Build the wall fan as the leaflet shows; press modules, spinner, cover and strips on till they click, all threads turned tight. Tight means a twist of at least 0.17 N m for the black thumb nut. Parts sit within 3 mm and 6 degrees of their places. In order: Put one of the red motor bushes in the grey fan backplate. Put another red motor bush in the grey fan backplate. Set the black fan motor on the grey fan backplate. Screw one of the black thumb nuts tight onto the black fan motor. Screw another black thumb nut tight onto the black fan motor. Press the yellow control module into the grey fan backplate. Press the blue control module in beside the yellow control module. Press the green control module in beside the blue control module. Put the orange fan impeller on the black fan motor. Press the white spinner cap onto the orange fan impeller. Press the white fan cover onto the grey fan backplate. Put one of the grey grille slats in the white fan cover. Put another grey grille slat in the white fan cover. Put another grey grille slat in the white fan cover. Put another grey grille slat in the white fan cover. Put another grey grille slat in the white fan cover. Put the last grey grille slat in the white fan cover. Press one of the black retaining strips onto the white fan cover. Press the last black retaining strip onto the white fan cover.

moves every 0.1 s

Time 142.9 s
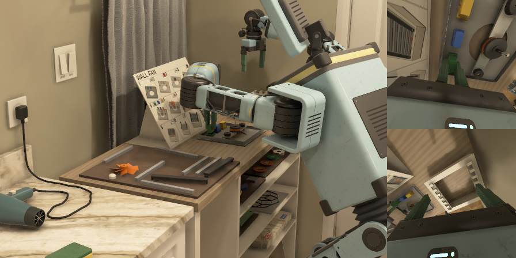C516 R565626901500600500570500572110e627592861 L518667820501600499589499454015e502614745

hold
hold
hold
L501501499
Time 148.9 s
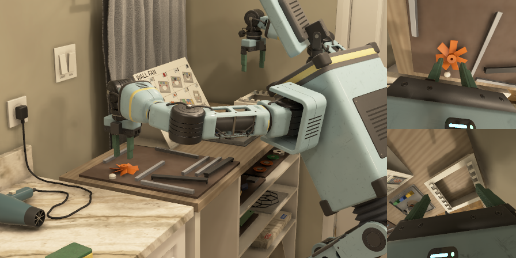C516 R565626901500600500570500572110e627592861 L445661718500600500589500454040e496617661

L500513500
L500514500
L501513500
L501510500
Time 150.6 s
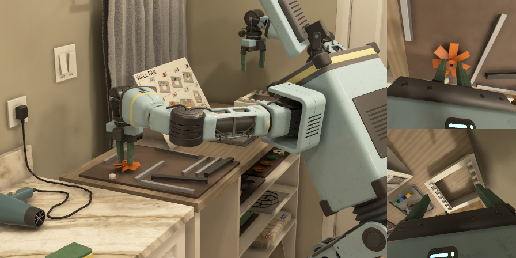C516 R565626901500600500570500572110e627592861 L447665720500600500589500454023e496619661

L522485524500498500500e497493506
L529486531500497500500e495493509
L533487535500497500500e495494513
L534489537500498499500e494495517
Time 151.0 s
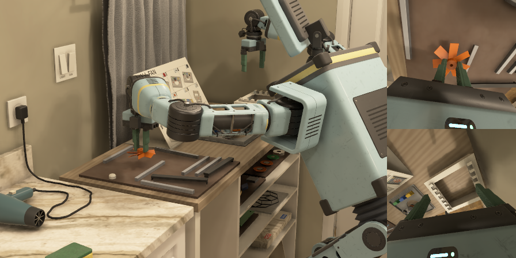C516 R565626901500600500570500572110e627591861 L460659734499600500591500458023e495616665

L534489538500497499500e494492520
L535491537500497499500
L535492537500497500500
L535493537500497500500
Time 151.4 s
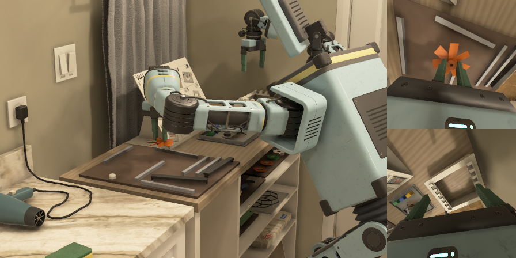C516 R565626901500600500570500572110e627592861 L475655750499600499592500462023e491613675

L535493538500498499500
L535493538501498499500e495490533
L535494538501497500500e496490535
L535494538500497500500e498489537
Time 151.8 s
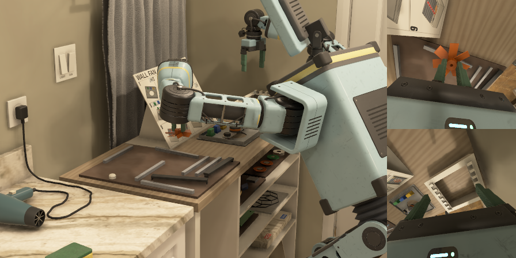C516 R565625901500600500570500572110e627591861 L490652767500600500594500465023e489610689

L535495538500497499500
L535495538500497499500
L535494538501497500500
L535496537500497500500
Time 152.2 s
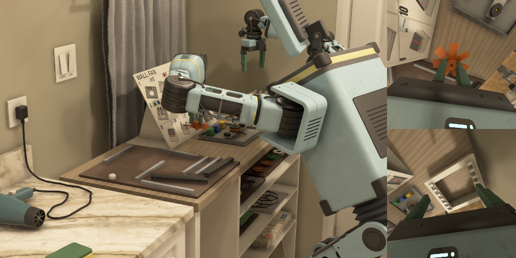C516 R565626901500600500570500572110e627591861 L505650784500600500595500470023e489607707

L535496538500497500500e509491541
L535496538500498500500e512491542
L535496538501498500500e515492543
L535498538501497500500e517495542
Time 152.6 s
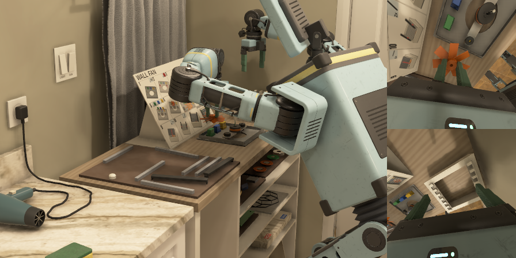C516 R565626901500600500570500572110e627592861 L520648801500600500596500474023e494603726

L535498538500497500500e520496542
L534499537500497500500e522497540
L533500535e524495537
L529502531501498500500
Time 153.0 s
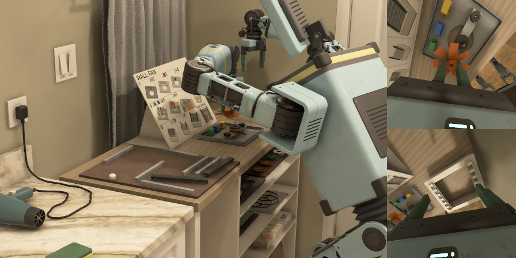C516 R565626901500600500570500572110e627591861 L535648816500600499597500477023e504601744

L523503525501498500500
L516506518
L510508511500499500500
L505506505
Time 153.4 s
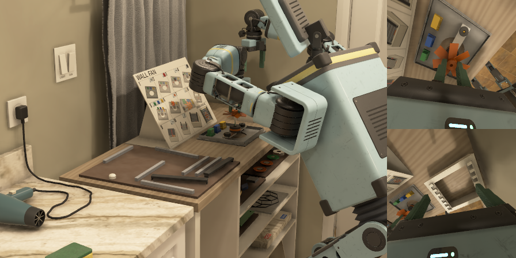C516 R565626901500600500570500572110e627592861 L541651823500600499598500480023e510602753

hold
hold
hold
hold
L500502500
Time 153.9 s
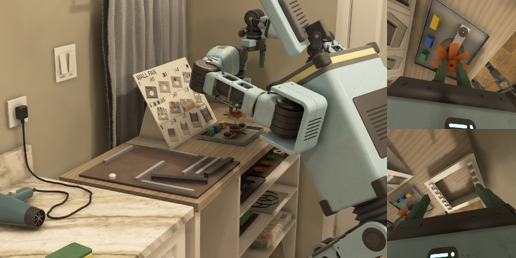C516 R565626901500600500570500572110e627592861 L542651823500600500598500479023e510603753

L500504500500501500500
L500505500500504500500
L500505500501506500500
L500505500501506500500
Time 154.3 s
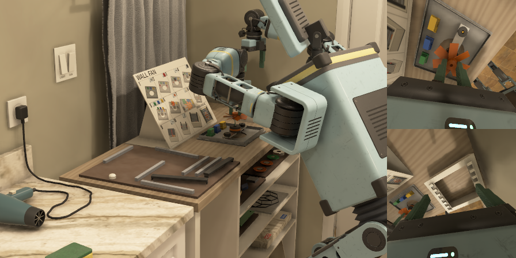C516 R565626901500600500570500572110e627592861 L542653823500600500596500473023e510604753

L500505500500506500500
L500506500500507500500
L500506500500507500500
L500506500500506500500
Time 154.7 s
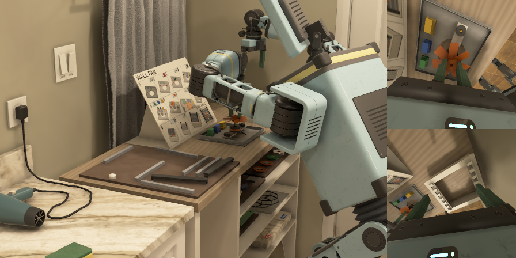C516 R565626901500600500570500572110e627592861 L541656823500600500593500464023e509606753

L500505500500506500500
L500505500500507500500
L500506500500507500500
L500506500500506500500
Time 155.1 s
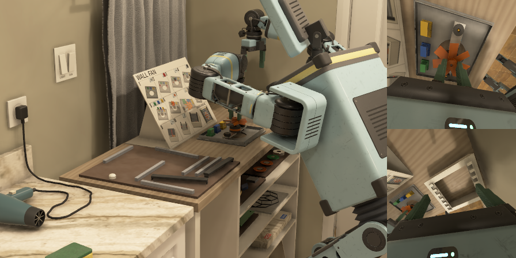C516 R565626901500600500570500572110e627592861 L541658823500600500589500455023e509608753

L500506500500506500500
L500505500500507500500e500501501
L500504500500505500500e500499500
hold
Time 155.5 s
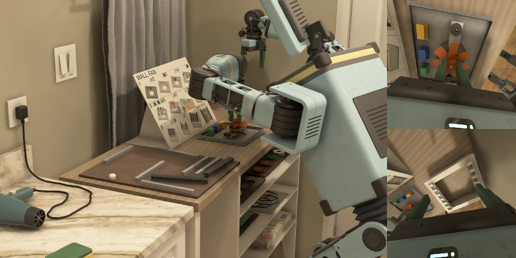C516 R565626901500600500570500572110e627592861 L541660823500600500585500448023e509608753

hold
hold
L500500500500500500510
L500500500500501500509
hold
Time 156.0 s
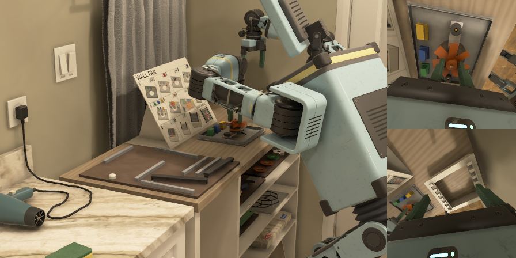C516 R565626901500600500570500572110e627592861 L541660823500600500585500447032e509608753

hold
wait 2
L500491500
L499483498500499500504
L490482488
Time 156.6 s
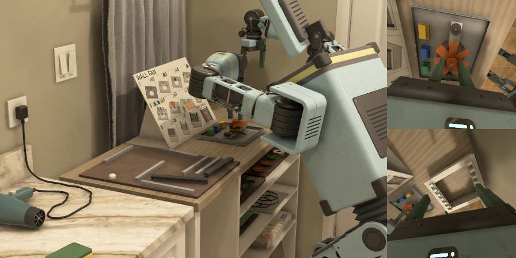C516 R565626901500600500570500572110e627592861 L541657823500600500585500448036e509607753

L480487477500500500500
L470492467e476494466
L466496462
L465498460
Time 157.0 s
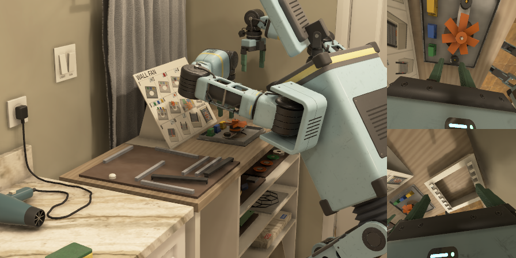C516 R565626901500600500570500572110e627591861 L530653810500600501585500448036e500605739

L465500459
L464500459e481501453
L464500460
L465500460
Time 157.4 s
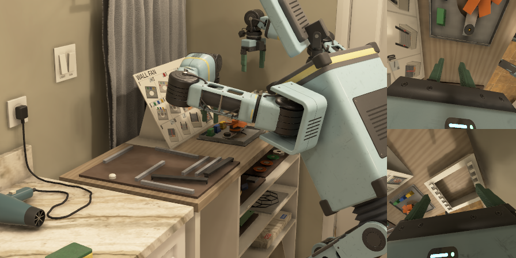C516 R565626901500600500570500572110e627592861 L514653792500600501585500448036e491606719

L465501460
L464502460
L464502460e496506455
L465502460e499505455
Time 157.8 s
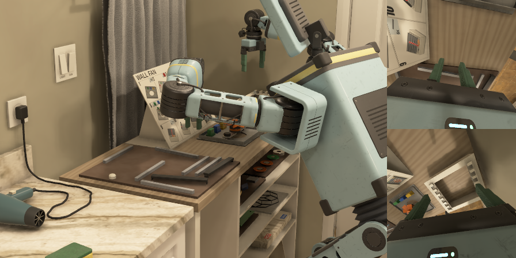C516 R565626901500600500570500572110e627591861 L499653775500600500585500448036e488610698

L465502460e502504457
L465503460e504505459
L464502460
L464503460
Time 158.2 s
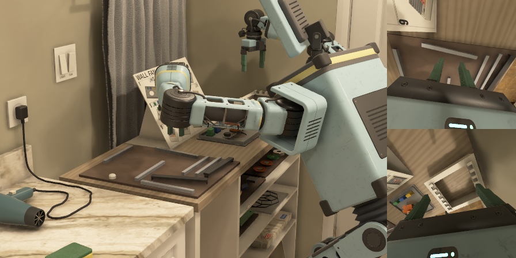C516 R565626901500600500570500572110e627592861 L484654757500600500585500448036e490612681

L465504459
L465504460
L464504460
L464504460
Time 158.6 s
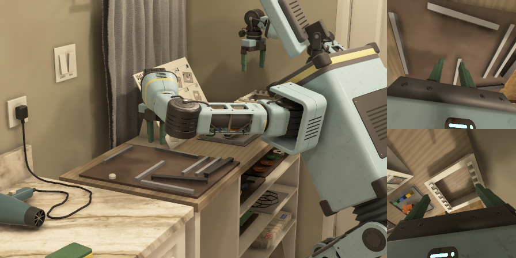C516 R565626901500600500570500572110e627592861 L468656739501600500585499448036e494616667

L464504460e510503479
L465505459e508502482
L465506460e507503485
L466507461e506503490
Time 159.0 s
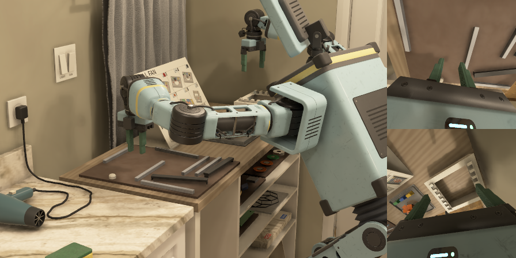C516 R565626901500600500570500572110e627592861 L453658721501600500585499448036e497617660

L467507463e504502492
L471507467e503502494
L476508473e502502497
L482508480
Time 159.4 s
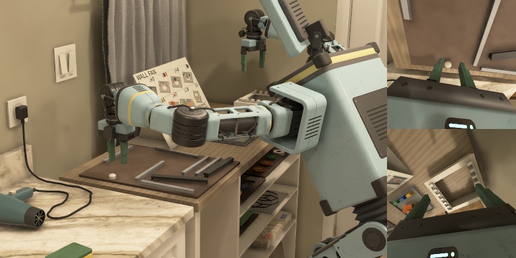C516 R565626901500600500570500572110e627592861 L441661707501600501585499448036e498618657

L488508486499500501500
L494505493
hold
hold
hold
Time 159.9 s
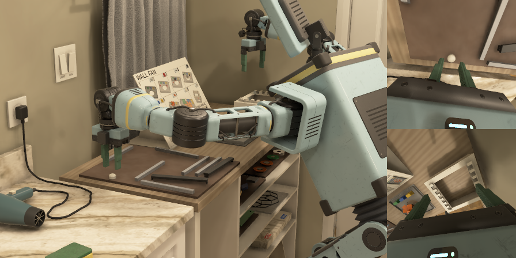C516 R565626901500600500570500572110e627592861 L437664703500600500585500448036e498618657

L500505501
L500510501
L501513501
L501514500
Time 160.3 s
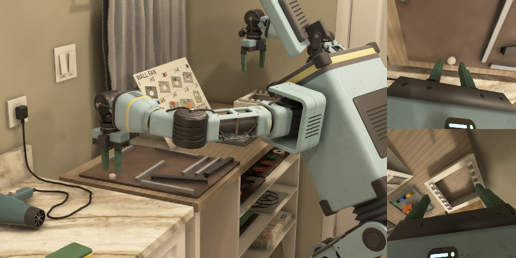C516 R565626901500600500570500572110e627592861 L437667704500600500585500448036e498619657

L500513500
L500510500
L500506501
L500503500
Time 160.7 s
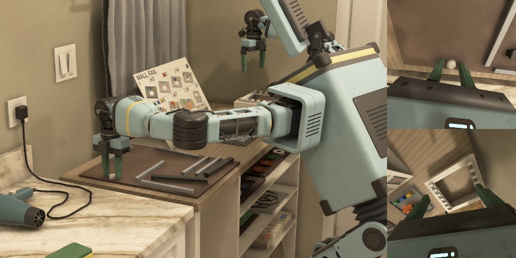C516 R565626901500600500570500572110e627592861 L437672704500600500585500448036e499620657

hold
hold
L500500500500500500464
hold
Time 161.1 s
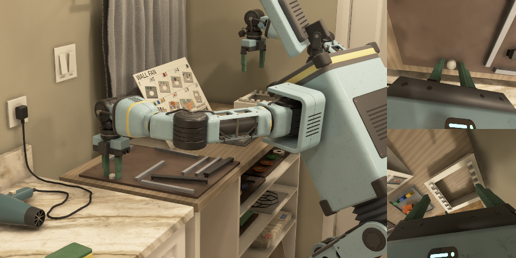C516 R565626901500600500570500572110e627592861 L437672704500600500585500448028e499620657

hold
hold
hold
hold
L503493504
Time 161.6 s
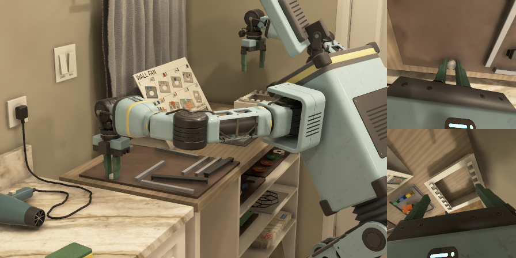C516 R565626901500600500570500572110e627592861 L438672704500600500585499448020e499620657

L507486509
L515484517
L522486525
L528488532
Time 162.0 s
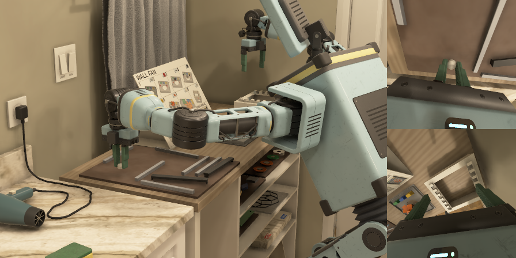C516 R565626901500600500570500572110e627592861 L445665712500600500585500448020e498619657

L532488537e496495506
L535489539e494494509
L535490540501500499500e493495513
L535492540e492496516
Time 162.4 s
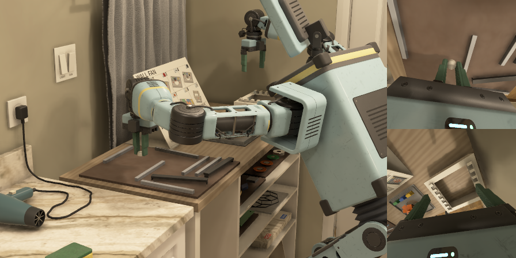C516 R565626901500600500570500572110e627592861 L460661729500600500585500448020e496617661

L534492540e493495519
L535492540e492493522
L535493539e491493525
L535494540e491494528
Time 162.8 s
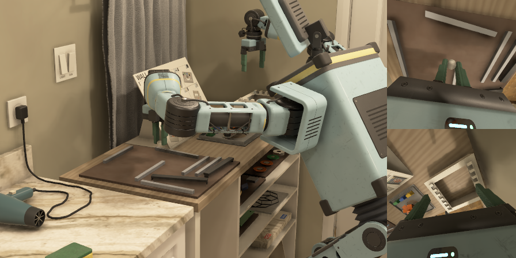C516 R565626901500600500570500572110e627591861 L475657747500600500585500448020e492615671

L535494540e491494533
L535494540e493491534
L535495540
L535495539
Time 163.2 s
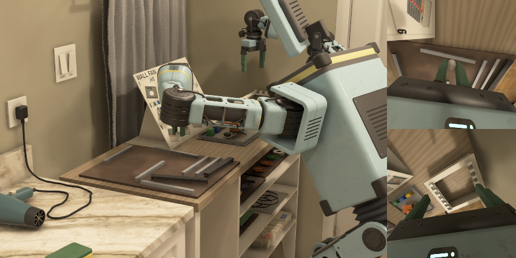C516 R565626901500600500570500572110e627592861 L490655764500600500585500448020e489611686

L535495539
L534496540
L535496540e503490545
L535496539
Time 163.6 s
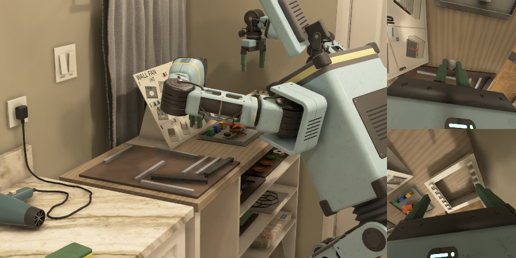C516 R565626901500600500570500572110e627592861 L505653782500600500585500448020e489608704

L535496540
L534497540
L535498540e514493545
L535498540e517493544
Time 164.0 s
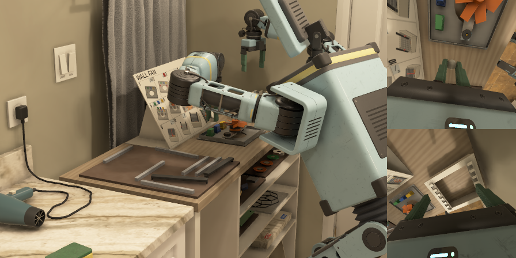C516 R565625901500600500570500572110e627592861 L520652799500600500585500448020e493606724

L535498539e520495544
L534500538e522497542
L533500537
L529502533
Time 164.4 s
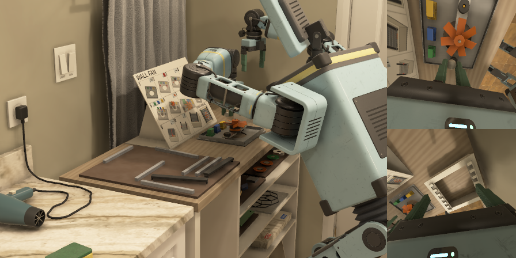C516 R565626901500600500570500572110e627591861 L535652816500600500585500448020e503604743

L524503527
L516506519
L510508512
L505506506
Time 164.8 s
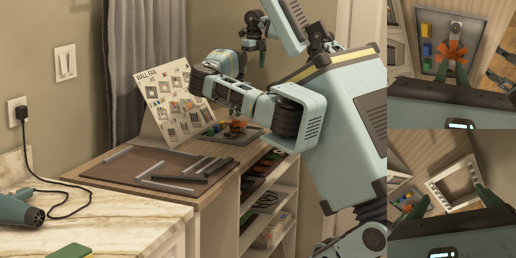C516 R565626901500600500570500572110e627592861 L541654823500600500585500448020e509606753

hold
hold
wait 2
L500502499
L500503499500503500500
